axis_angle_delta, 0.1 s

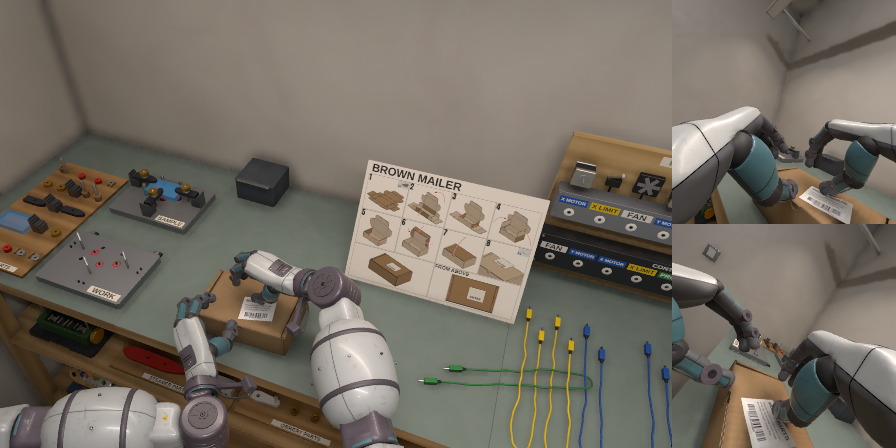R 922 3 100, 22 51 -83, 33 76 56, 34, tips 20 29 153, 30 83 154, 6 83 155. L 829 33 110, 91 -1 -41, -27 -77 -57, 48, tips 22 -24 153, 30 -93 155, 5 -93 154. Base. Camera 201 -334 1009, 72 14 -68, 22 -97 3

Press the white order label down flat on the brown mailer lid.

right position: 0.1 0.1 -0.2; rotation: 0.40 -0.89 0.22 0.3; gripper: 3.4; thumb: -0.2 0.0 0.1; index: 0.0 0.0 0.0; middle: 0.0 0.0 0.0
left position: -0.3 -0.6 -0.2; rotation: 0.54 0.49 -0.68 9.5; gripper: 6.5; thumb: 0.0 0.8 0.0; index: 0.0 -0.9 0.0; middle: 0.0 -0.9 0.0
base: 0.0 0.0 0.0
